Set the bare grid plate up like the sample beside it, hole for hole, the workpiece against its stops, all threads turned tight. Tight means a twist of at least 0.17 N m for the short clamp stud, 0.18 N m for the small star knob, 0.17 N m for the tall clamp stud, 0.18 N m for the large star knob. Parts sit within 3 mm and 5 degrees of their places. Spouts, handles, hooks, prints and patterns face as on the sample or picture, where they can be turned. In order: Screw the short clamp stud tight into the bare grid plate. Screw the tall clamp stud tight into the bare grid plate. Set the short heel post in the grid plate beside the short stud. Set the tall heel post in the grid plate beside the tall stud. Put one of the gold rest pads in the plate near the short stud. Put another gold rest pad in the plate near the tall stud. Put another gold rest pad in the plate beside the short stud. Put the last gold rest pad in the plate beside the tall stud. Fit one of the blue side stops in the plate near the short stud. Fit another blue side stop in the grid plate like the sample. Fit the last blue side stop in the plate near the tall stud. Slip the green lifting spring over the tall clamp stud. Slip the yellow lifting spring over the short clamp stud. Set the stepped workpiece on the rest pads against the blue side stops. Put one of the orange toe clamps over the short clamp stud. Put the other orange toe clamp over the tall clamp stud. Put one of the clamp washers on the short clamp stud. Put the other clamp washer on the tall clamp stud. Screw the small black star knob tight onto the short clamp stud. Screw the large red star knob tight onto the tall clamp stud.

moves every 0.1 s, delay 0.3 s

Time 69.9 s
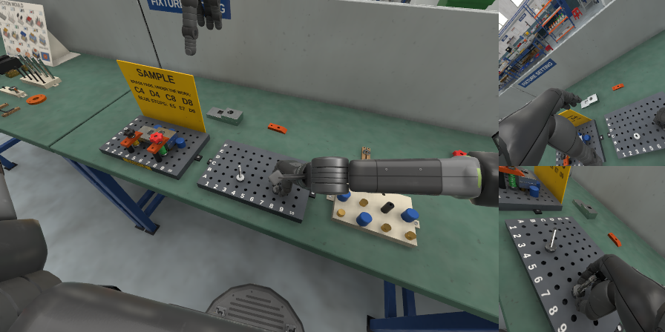C550 R520625335480598496481500598012t508529623i517566626m507545563r489543556l478542551e607555290 L480528349500600500480500402096t515512623i521394624m504394625r487393622l472396602e407517314 E512550

R530475493501484497500t504498501i498500500m500500506r500498506l501499505
R541479491501481497500t502501500i499498500m500500506r500498505e530469467 Le500500500
R545484490501480497500t502501500r500499505l500500503e529471463
R547488490502479497500m500500502r500500502l500500502
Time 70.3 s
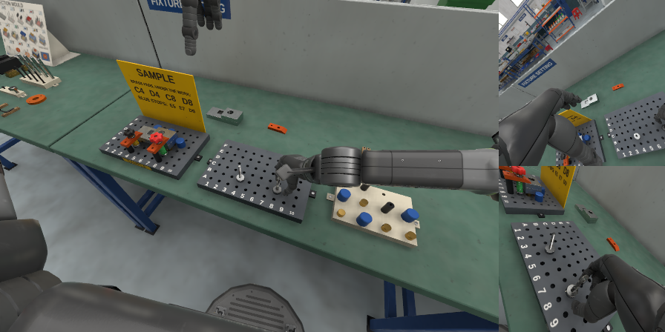C550 R524618334482598495473500596022t513522624i516573626m507544568r490542560l478540554e610551288 L480528348500600500480500402096t515512623i521394624m504394625r487393622l472396602e407518314 E512550

R547491490502479497500m500500502r500500502
R548493490502479497500
R547494489502479497500l501500501
R548495489502479497500
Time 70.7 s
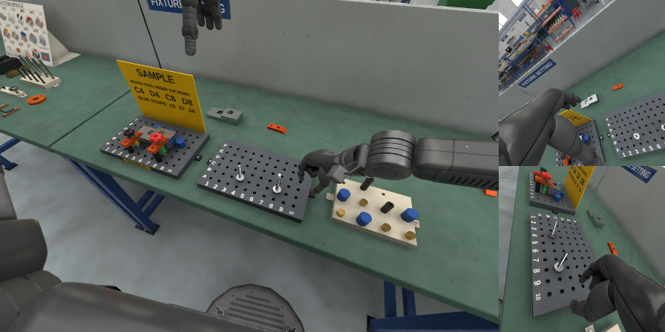C550 R541612331487599493448500585020t515522624i515571626m507544573r490540565l478540558e621540274 L480528349500600500480500402096t515512623i521394624m504394625r487393622l472396602e407518314 E512550

R547496488502478497500
R547497488503478497500l500499501
R547498488503478497500
R548500489503478498500e508509479
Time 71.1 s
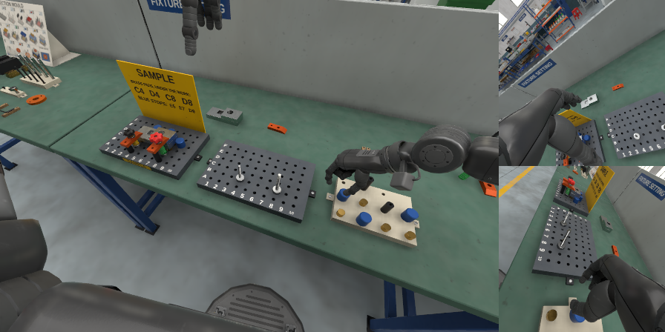C550 R560610327493600493427500568020t515522624i515571626m507543574r490540566l479540559e629541260 L480528349500600500480500402096t515512623i521394624m504394625r487393622l472396602e407518314 E512550

R547502489503479498500e505506484
R546504489504479498500e503505488
R542507490504481498500
R531510493503485499500
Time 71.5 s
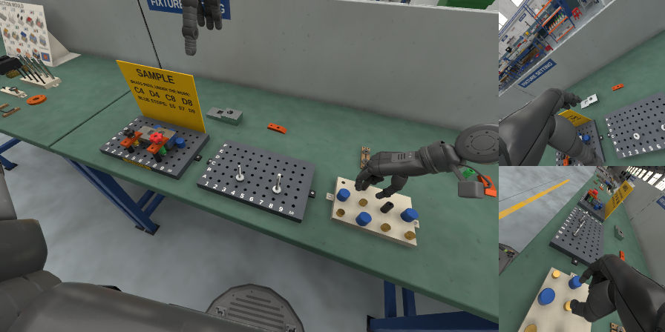C550 R579610323497600496410499545020t515522624i515571626m507543574r490540566l478539560e633546249 L480528349500600500480500402096t515512623i521394624m504394625r487393622l472396602e407518315 E512550

R518513496501490499500
R506510498
hold
hold
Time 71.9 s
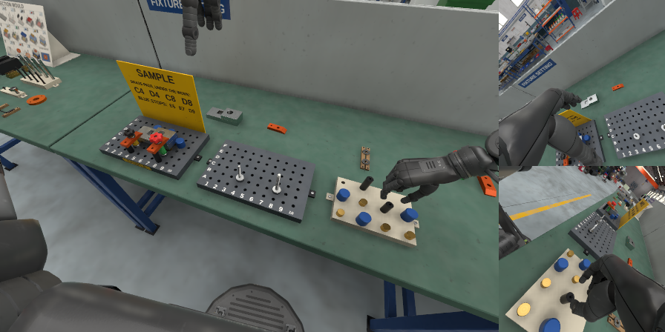C550 R593613320499600500403499525020t515522624i515571626m507543574r490540566l478539560e634548245 L480528349500600500480500402096t515512623i521394624m504394625r487393622l472396602e406518315 E512550

hold
hold
hold
hold
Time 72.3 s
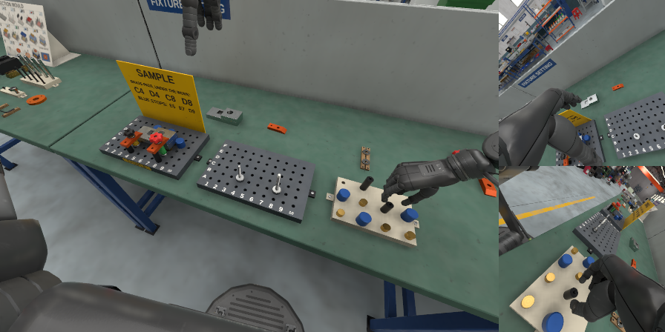C550 R595616320500600500402500521020t515522624i515571626m507543574r490540566l478539560e634549246 L480528349500600500480500402096t515512623i521394624m504394625r487393622l472396602e407518314 E512550

R498499500
hold
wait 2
R499505499t500502500i500496500
R499512499t500505500i500494500
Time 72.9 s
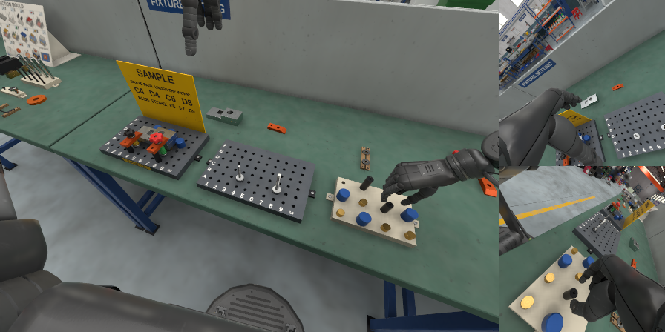C550 R595616320500600500402500521020t515522624i515571626m507543574r490540566l478539560e634549246 L480528349500600500480500402096t515512623i521394624m504394625r487393622l472396602e407518314 E512550

R499516499i500494500
R499514500t500504500i500494500
R499510499t500504500i500494500
R499505500t500504500i501494500
R499502499t500504500i501493500
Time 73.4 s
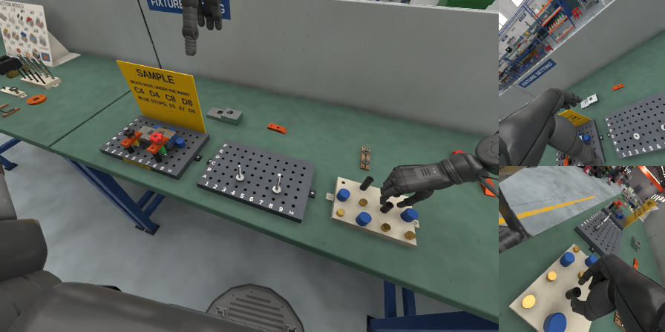C550 R595620320500600500402500521014t515526624i515566626m507543574r490540566l478539560e634550246 L480528349500600500480500402096t515512623i521394624m504394625r487393622l472396602e407518315 E512550

R499500499t500501500i501497499
Rt500507498i501492497m500500498r500500499l501500499
Rt501514496i502486495m500500497r500500497l501500497
Rt502518494i503483493
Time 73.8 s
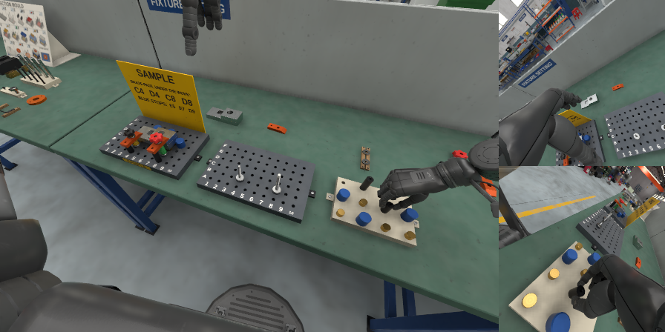C550 R595623320500600500402500521008t515529625i516561626m507544575r490540566l478539560e634552247 L480528349500600500480500402096t515512623i521394624m504394625r487393622l472396602e407518314 E512550

R499497499m500500497r500500497
R499489499i503482494m500500497r500500497l501501497
R498479500501499500500m500500497
R490470501501498500500m500500497r500500497e500490501
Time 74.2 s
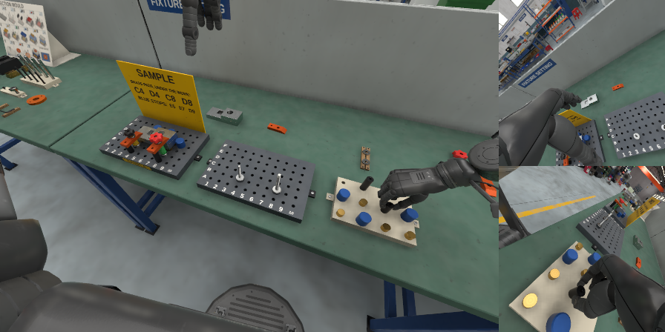C550 R595623320500600500402500521007t515530624i516559626m507544572r490540564l479539558e634552247 L480528349500600500480500402096t515512623i521394624m504394625r487393622l472396602e407518314 E512550

R480465503500496500500i502482493m500500497r500501497l500500498e499486505
R464465506500494500500e495486516
R453469508500493500500m500500497r500501497l500500498e493488522
R446474509500493500500e490487528
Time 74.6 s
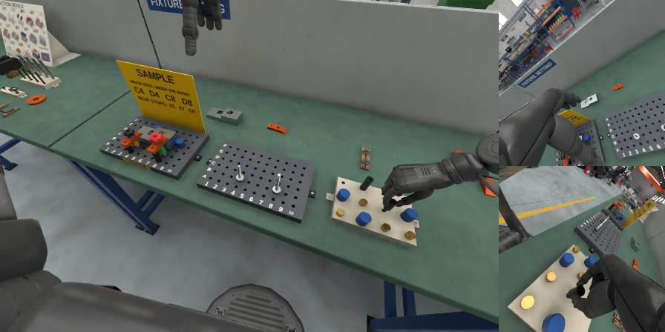C550 R593617320500600500402500520006t515530624i517559626m507544569r490540561l479540555e634550246 L480528349500600500480500402096t515512623i521394624m504394625r487393622l472396602e406518314 E512550

R445477509500493500500t503517495m500500497r500501498l500501498
R443479510500493500500
R443481510500493500500
R442484510500493500500m500501499r500501499l500501499e478487538
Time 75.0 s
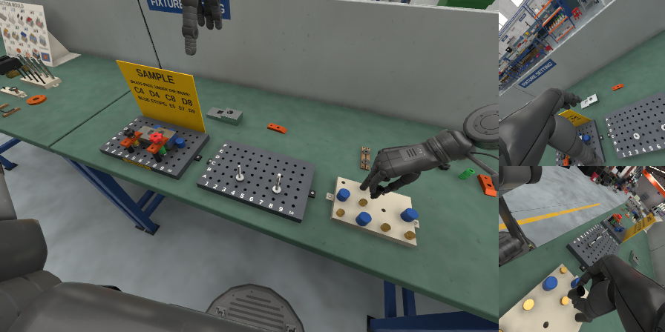C550 R578605323500600500401500511006t515530624i517559626m507544565r490541558l479540552e632544254 L480528349500600500480500402096t515512623i521394624m504394625r487393622l472396602e407517314 E512550

R443486509500493500500
R442488509500493500500
R442489509500493500500e468491538
R442492509500493501500e464492538
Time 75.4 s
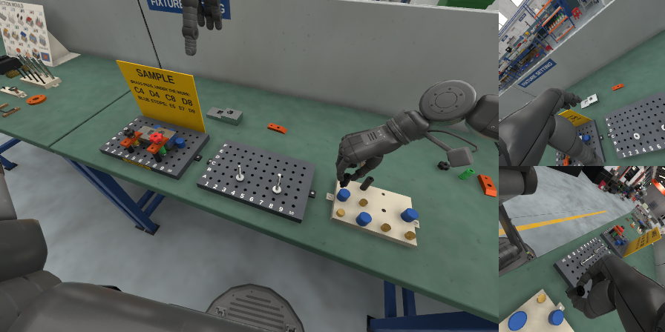C550 R558598327500600500400500503006t516530624i517559626m507544563r490541557l478541551e624540268 L480528349500600500480500402096t515512623i521394624m504394625r487393622l472396602e407518314 E512550

R442494510501493501500
R442497510501493501500
R442501509501493500500e455502534
R443506509500493500500e453504531
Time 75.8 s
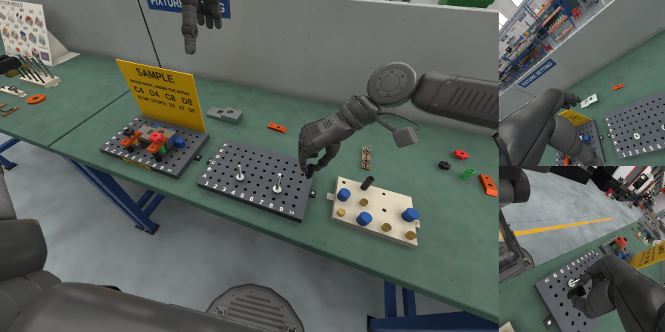C550 R536594330501600500400501493007t516530624i517559626m507545563r490542556l478542551e612536284 L480528348500600500480500402096t515512623i521394624m504394625r487393622l472396602e407517314 E512550

R444511509500493500500e451506528
R447520509500493501500e452515525
R452528507501493501500e454522521
R464537505501494500500t504518495r499501500e463528515
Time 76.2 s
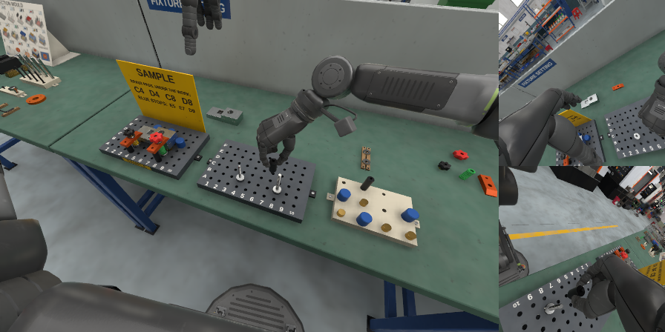C550 R510594335501600500402500482007t516530624i517559626m507545563r490542556l478542551e595536297 L480528348500600500480500402096t515512623i521394624m504394625r487393622l472396602e407517314 E512550

R477539503501494500500e473526509
R489534501e482522506
R497524500501497501500e491517503
R501512499e497508501
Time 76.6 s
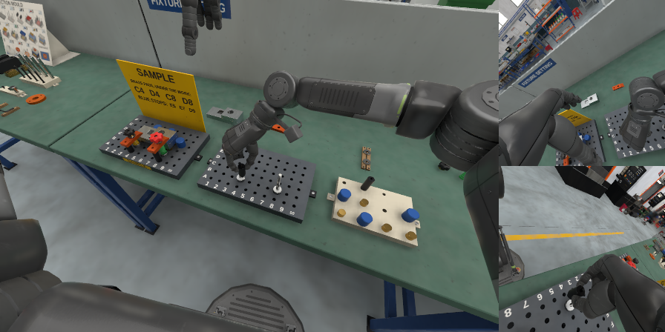C550 R492605338500600499404500473007t516530624i517559626m507545563r490542556l478542551e577544306 L480528348500600500480500402096t515512623i521394624m504394625r487393622l472396602e407517314 E512550

R501503499e499503500
hold
Rt501517494
hold
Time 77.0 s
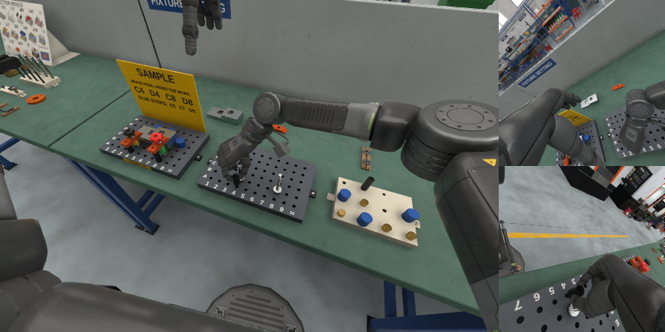C550 R489616339500600500405500468007t518530624i517559626m507545563r489543556l478542551e572551307 L481528348500600500480500402096t515512623i521394624m504394625r487393622l472396602e407517314 E512550

hold
hold
R503498498
hold
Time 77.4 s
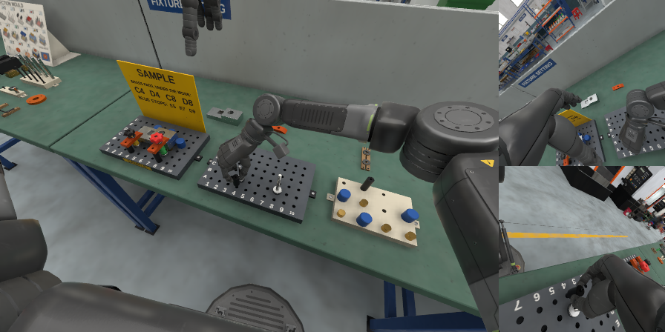C550 R488616339500600500405500468007t518530624i517559626m507545563r489543556l478542551e572551307 L480528348500600500480500402096t515512623i521394624m504394625r487393622l472396602e407518314 E512550

hold
R501499499
hold
hold
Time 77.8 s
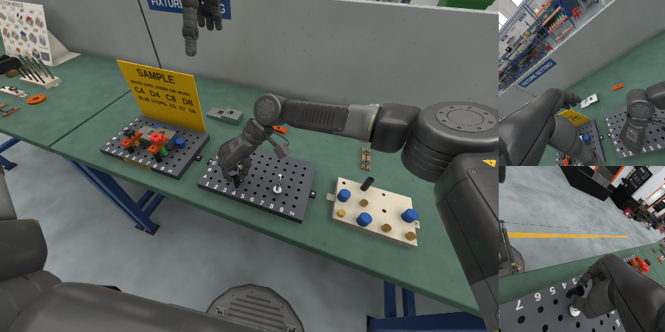C550 R489616339500600500405500468007t518530624i517559626m507545563r489543556l478542551e573551307 L480528348500600500480500402096t515512623i521394624m504394625r487393622l472396602e407518314 E512550

R500500499
R500501500
R499503500
R499504500t500517495
R500504499
R501503499
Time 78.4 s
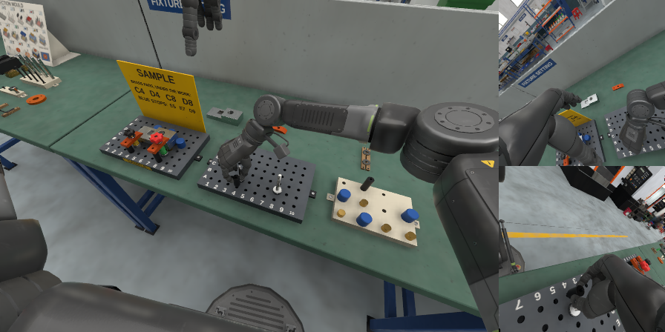C550 R489617340500600500405500469007t518530624i517559626m507545563r489543556l478542551e573552307 L480528348500600500480500402096t515512623i521394624m504394625r487393622l472396602e407518314 E512550

R501503499
R501504499
R501505499
R501505499
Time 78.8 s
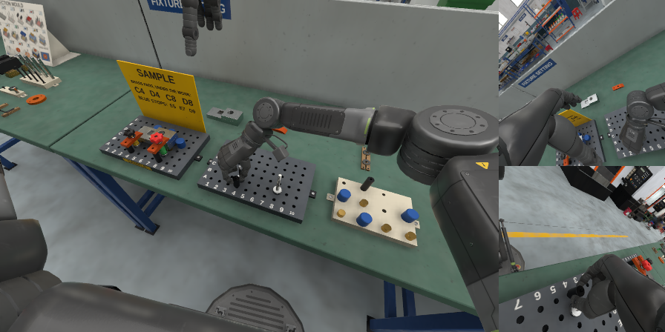C550 R488619340500600500405500468007t517530624i517559626m507545563r489543556l478542551e572553307 L480528348500600500480500402096t515512623i521394624m504394625r487393622l472396602e407518314 E512550

R501505499
R501503499
hold
hold
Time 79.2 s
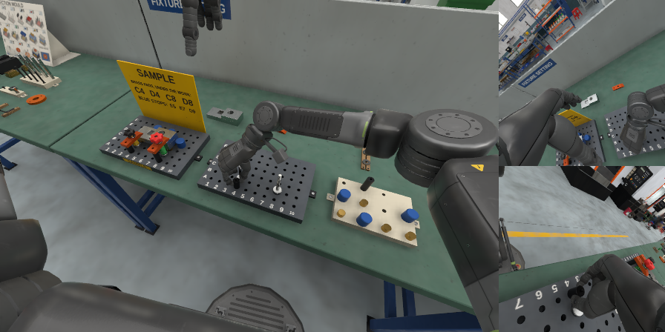C550 R489621340500600500405500468007t517530624i517559626m507545563r489543556l478542551e572554307 L480528348500600500480500402096t515512623i521394624m504394625r487393622l472396602e407517314 E512550

hold
R501499499
hold
hold
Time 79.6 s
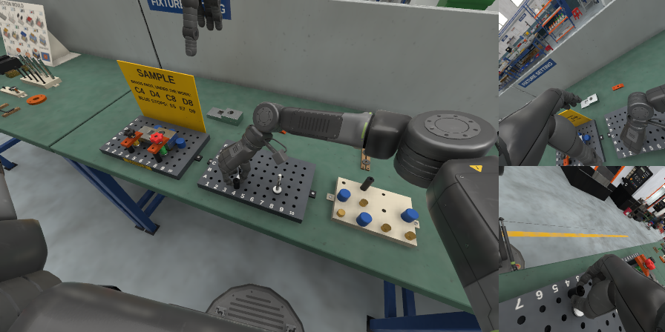C550 R488622340500600500405500468007t517530624i517559626m507545563r489543556l478542551e572555307 L481528349500600500480500402096t515512623i521394624m504394625r487393622l472396602e407518314 E512550

hold
R501499499
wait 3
Rt501514496i501486495
R501501499t500505499i500495499
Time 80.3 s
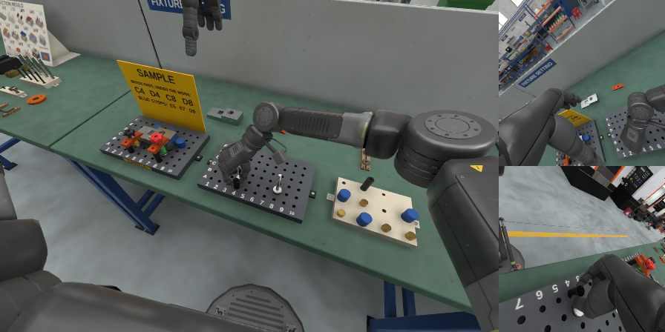C550 R489621340500600500405500468007t517530624i517559626m507545563r489543556l478542551e572555307 L481528349500600500480500402096t515512623i521394624m504394625r487393622l472396602e407518314 E512550

Rt500499500i500501500
R501499499t500499500i501501500
R501491500t500498500i501501500
R502481499t500498500i500502500
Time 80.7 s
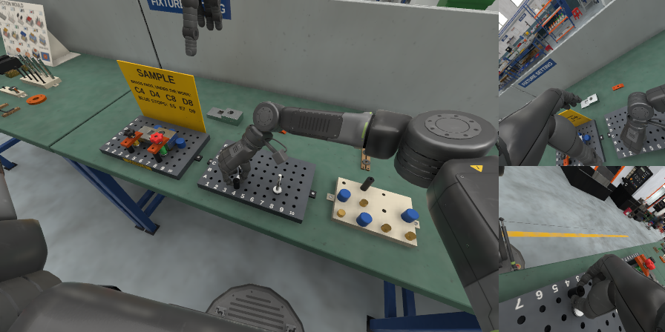C550 R489621340500600500405500468007t517530624i516559626m507545563r489543556l478542551e572555307 L481528348500600500480500402096t515512623i521394624m504394625r487393622l472396602e407518314 E512550

R509471499t500495500i500506500m500500501r500500501l500500501
R519467498t499494500i499509499m500499505r500498503l500499503
R533467498t499497500i499507499m500498507r500498506l501497504e528481492
R545470498t499500500m500498508r500499504l501499504e534482489
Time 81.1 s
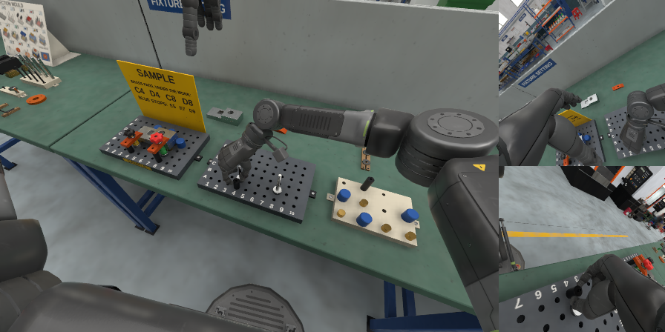C550 R489619340500600500405500469011t517527624i517561626m507545563r489543556l478542551e572554307 L481528349500600500480500402096t515512623i521394624m504394625r487393622l472396602e407518314 E512550

R552474499i499501500m499500506e538483485
R555476498t499501500i499500500m499501504r500500502l500500502
R555478498m500500502
R555480498m500500502r500500502l500500502
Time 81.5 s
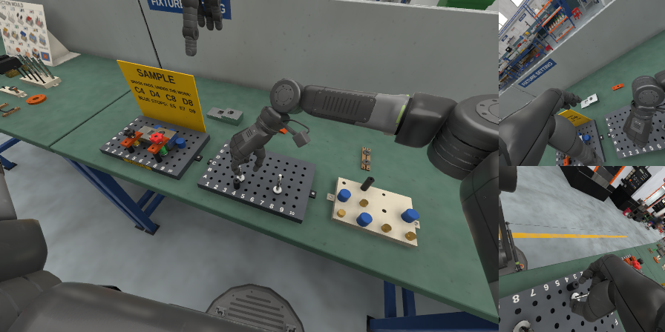C550 R497608340500600501405500469018t516523624i516569625m507543568r490541560l478540554e583546304 L481528348500600500480500402096t515512623i521394624m504394625r487393622l472396602e407517314 E512550

R556483498499500499500r500500502l501500502e533493479
R557484499r500500502e530494478
R557486498r500500502l501500502e528494477
R558488499e526499478
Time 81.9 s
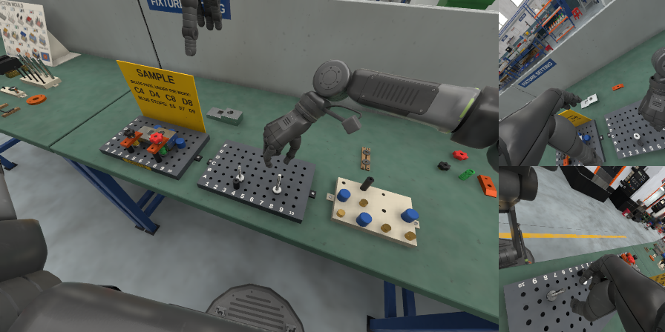C550 R521598339499600501405500469018t515524624i515570625m506543573r490541563l478539557e598543296 L480528348500600500480500402096t515512623i521394624m504394625r487393622l472396602e407518314 E512550

R558491499r500499501l500500501e524498477
R558494498e521500479
R558498498e519502480
R558503498e517505481
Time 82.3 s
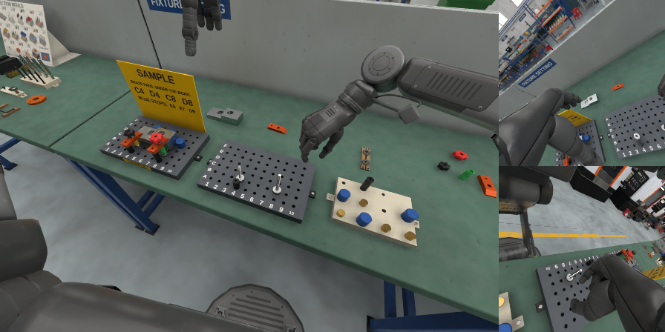C550 R543593339500600500405500469018t515524624i515570625m506543574r490541565l479539559e609541288 L480528348500600500480500402096t515512623i521394624m504394625r487393622l472396602e407518314 E512550

R556509499e514506484
R553518498
R546530499
R536540499
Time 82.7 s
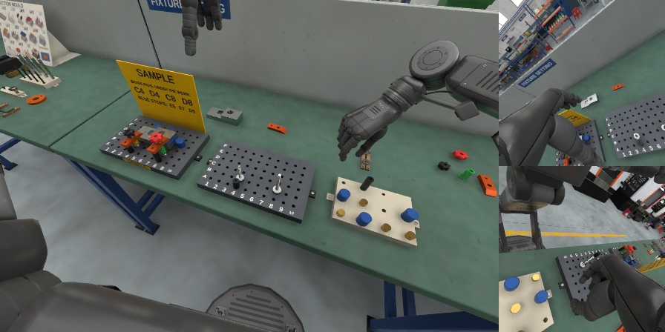C550 R566592339500600500405500469018t515524624i515570625m506543574r490540566l478539559e617542279 L480528348500600500480500402096t515512623i521394624m504394625r487393622l472396602e407518314 E512550

R522546499
R510545499e499519501
R502536499e498514502
R499523499e498509502
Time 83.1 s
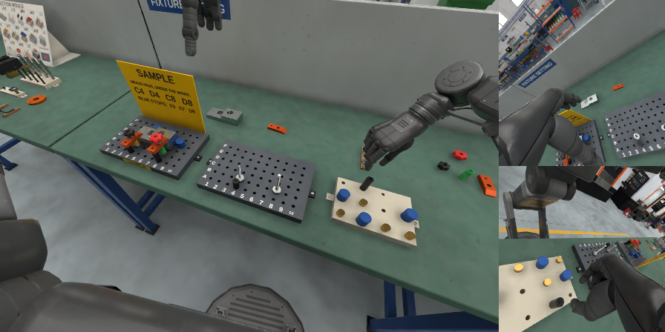C550 R584603339500600500405500469018t515524624i515570625m506543574r490540566l478539559e620548276 L480528349500600500480500402096t515512623i521394624m504394625r487393622l472396602e406518314 E512550

R499511499e499505500
Re499500501
hold
hold
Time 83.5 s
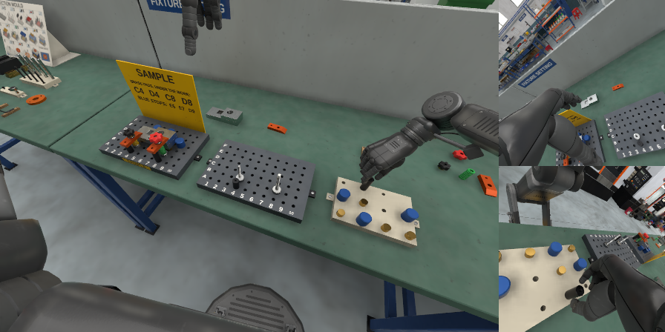C550 R587618338500600499405500469018t515524624i515570625m506543574r490540566l478539559e620554276 L480528348500600500480500402096t515512623i521394624m504394625r487393622l472396602e407517314 E512550

hold
hold
R499499499
R498499500
hold
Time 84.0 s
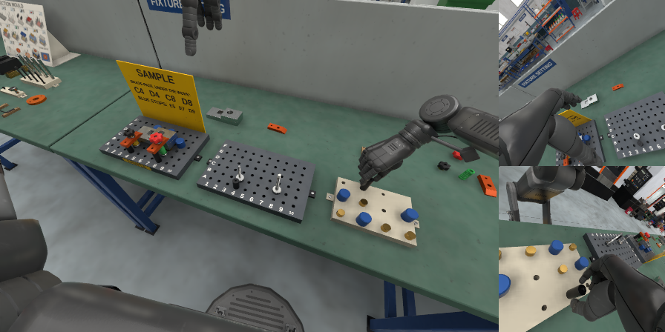C550 R587619338500600500405500469018t515524624i515570625m506543574r490540566l478539559e620554276 L480528348500600500480500402096t515512623i521394624m504394625r487393622l472396602e407518314 E512550

R498499499
hold
hold
hold
Rt500505500i500495500
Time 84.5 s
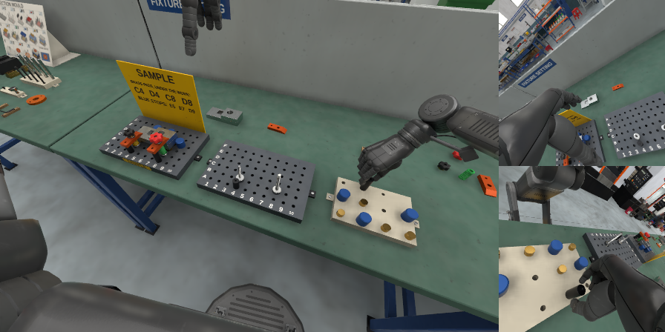C550 R587619339500600500405500469018t515524624i515570625m506543574r490540566l478539559e619554277 L480528348500600500480500402096t515512623i521394624m504394625r487393622l472396602e407518314 E512550

hold
R500498499
Rt500504500i500495500
Rt500504500i500495500
Ri500495500
